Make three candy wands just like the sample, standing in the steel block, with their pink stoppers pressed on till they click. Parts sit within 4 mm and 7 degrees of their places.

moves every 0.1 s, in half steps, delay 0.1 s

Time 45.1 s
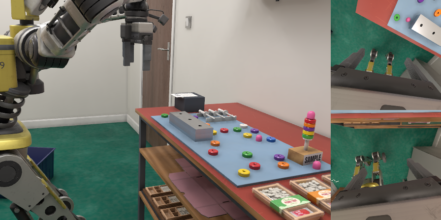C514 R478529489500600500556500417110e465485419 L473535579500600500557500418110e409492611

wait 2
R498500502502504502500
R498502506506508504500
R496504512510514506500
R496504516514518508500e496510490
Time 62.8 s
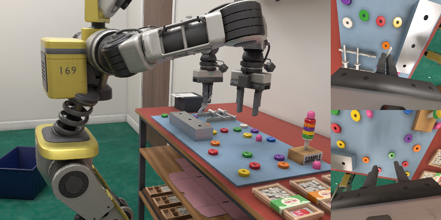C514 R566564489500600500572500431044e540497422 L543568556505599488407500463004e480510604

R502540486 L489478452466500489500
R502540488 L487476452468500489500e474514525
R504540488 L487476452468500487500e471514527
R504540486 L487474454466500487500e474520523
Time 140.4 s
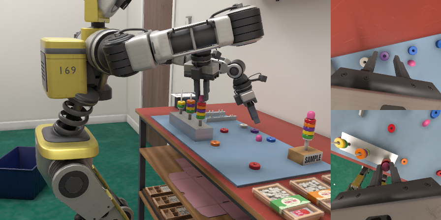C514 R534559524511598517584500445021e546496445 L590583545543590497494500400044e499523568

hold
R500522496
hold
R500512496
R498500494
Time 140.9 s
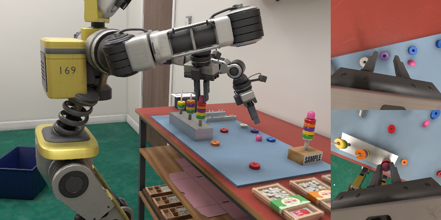C514 R534559524511598517584500445021e546496445 L590583545543590497494500400044e499523568

R500490496
R500480498
R498482500
R500492500498500500500
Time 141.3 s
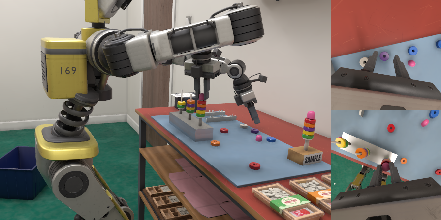C514 R534556523510598516584500445021e546495444 L590583545543590497494500400044e499523568

hold
hold
R500508498 L500522500500500498500
R500514498e500498500 L500542500
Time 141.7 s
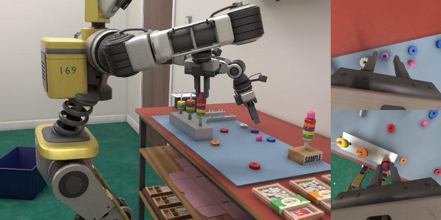C514 R534556523510598516584500445021e546496445 L590584545544590497494500400044e499524568

R500516498 L500544500
R500510500500500500500 L500530498
L500520498
L500514500
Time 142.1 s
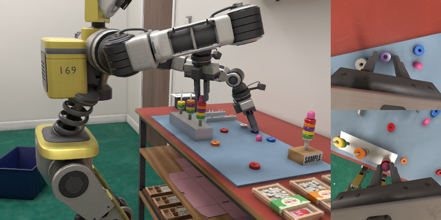C514 R534559523510598516584500445021e546496445 L590591545544590497494500400044e499528567

hold
hold
L500500500
hold
R500502500500500500523 L500500500500500500480
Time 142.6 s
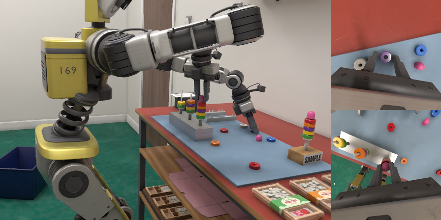C514 R534559523510598516584500445021e546496445 L590592545544590497494500400044e498528566

hold
hold
hold
R500496498 L500496500
R500478498 L498478500
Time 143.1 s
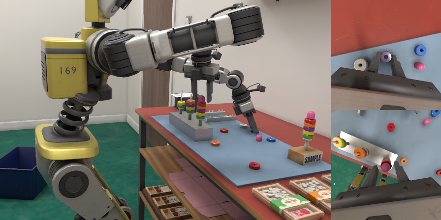C514 R534559523510598516584500445044e546496445 L590592545544590497494500400029e498528567

R504462492500502500500 L494454502
R517466468498504502500 L478434506
R533482441496506504500 L458424511e479438576
R541506425494506504500 L436426515
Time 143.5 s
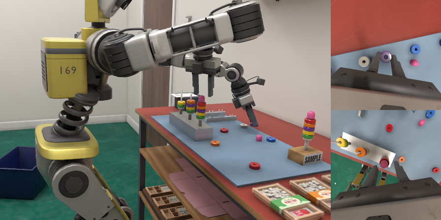C514 R537553518509598515583501444044e544494437 L587582546544590497494500400029e496519577

R542528417494506504500 L420432520
R544540417494506504500 L412442524
R544542417494506504500 L408446524
R544540419494506504500e475526438 L404452524
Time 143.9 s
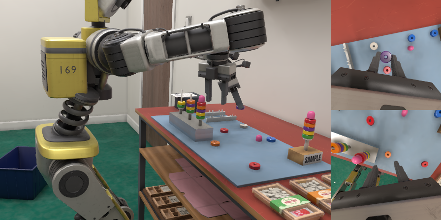C514 R546559501506599511580501440044e541502421 L570567550545589497494500400029e486508596

R542540417494506502500e471522441 L404456524e439462563
R544540417494506502500 L402460524e437464557
R544540417494506504500 L400460524
R544540419494506504500 L400462526
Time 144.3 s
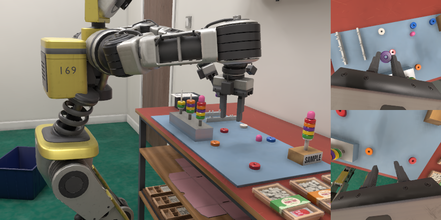C514 R556567483504600507577501436044e534507409 L549558555545589497494500400029e472501609

R542542419492508502500 L402466526
R541544425494508502500 L404472524
R535548435494506504500 L410478522
R523546454 L428492517e440492525
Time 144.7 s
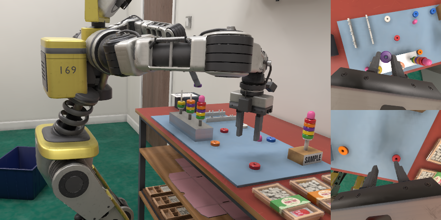C514 R564577466501600502574501432044e529512402 L529551560545589497494500400029e457499618

R513538474496502500500 L450504513
R506522490498502500500 L474508507
R502508498
hold
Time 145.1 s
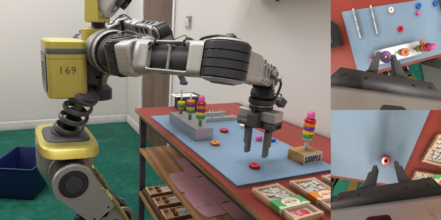C514 R567583461500600500573500431044e529513402 L520551562544590497494500400029e451498621

L500500500
R500502502 L498502500
R500520502 L496510502
R500540502 L494518502
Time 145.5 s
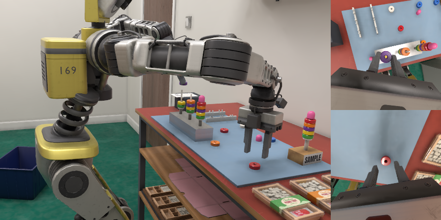C514 R567585461500600500573500431044e529514402 L519552562544590497494500400029e451499621

R500542500e508504510 L494520500
R500532500 L498520498
R502520500 L500520500
R500514500 L500522500
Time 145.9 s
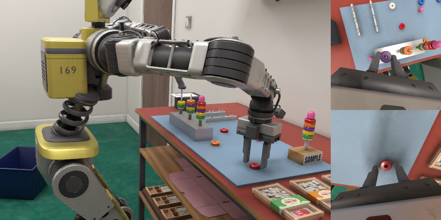C514 R567592461500600500573500431044e531515403 L519556562544590497494500400029e451501621

R500506500 L500528500
L500538500
L500542500
L500540500
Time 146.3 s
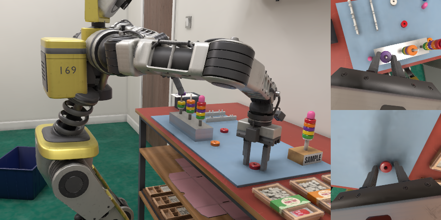C514 R567593461500600500573500431044e531515403 L519564563544590497494500400029e452505622

L500530500
L500518500
L500508500
hold
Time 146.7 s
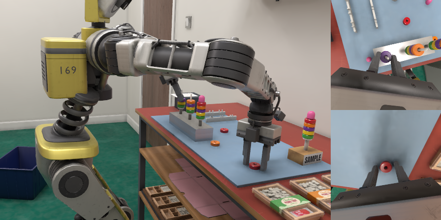C514 R567593461500600500573500431044e531515403 L519568562544590497494500400029e452507622

hold
R500500500498500500480 L500502500500500500515
hold
R500500500500500500500
hold
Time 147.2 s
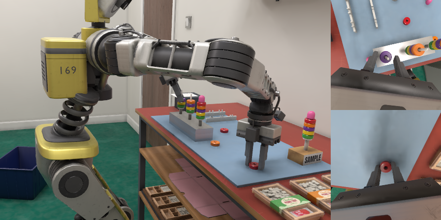C514 R567593461500600499573499431029e531515404 L519568563544590497494500400044e452508622

R500488502 L500492500500502502500
R500466504 L500478500
R494444512 L500464500502506502500
R485428530 L498454500502514504500e490470498
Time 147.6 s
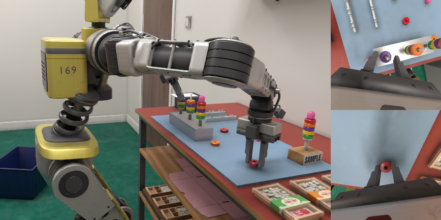C514 R567588462500600500573500431029e530513403 L519565562543590497493500400044e452505622

R475422548 L498448502502520506500
R469426565e523468532 L496446506504520506500
R463436575 L494448512504522506500
R462442583 L492452520502522508500
